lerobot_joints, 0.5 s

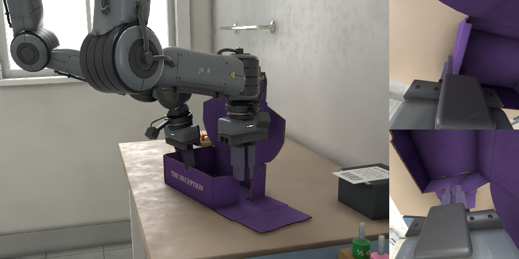R joints -15 5 -6 101 -33 -85 -40, 322 -187 873, 1 0 -100, 98 -18 0, 13. L joints 5 11 -47 82 -18 -69 56, 353 36 822, 14 -2 -99, -17 -99 0, 13. Torso joints 632. Base. Camera -390 -854 1182, 64 74 -21, 75 -66 -3
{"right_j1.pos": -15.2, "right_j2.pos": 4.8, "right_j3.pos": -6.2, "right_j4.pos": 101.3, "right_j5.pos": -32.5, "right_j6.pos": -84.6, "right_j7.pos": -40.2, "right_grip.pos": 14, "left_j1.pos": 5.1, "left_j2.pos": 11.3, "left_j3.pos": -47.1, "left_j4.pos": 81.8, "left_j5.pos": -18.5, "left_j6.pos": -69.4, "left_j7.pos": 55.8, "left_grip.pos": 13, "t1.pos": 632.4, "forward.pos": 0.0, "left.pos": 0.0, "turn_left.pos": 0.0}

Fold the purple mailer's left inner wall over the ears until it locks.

{"right_j1.pos": -15.5, "right_j2.pos": 5.2, "right_j3.pos": -6.7, "right_j4.pos": 100.9, "right_j5.pos": -32.4, "right_j6.pos": -84.2, "right_j7.pos": -40.0, "right_grip.pos": 15, "left_j1.pos": 5.0, "left_j2.pos": 11.1, "left_j3.pos": -47.4, "left_j4.pos": 81.3, "left_j5.pos": -18.1, "left_j6.pos": -68.8, "left_j7.pos": 55.8, "left_grip.pos": 56, "t1.pos": 630.0, "forward.pos": 0.2, "left.pos": -0.2, "turn_left.pos": 0.0}
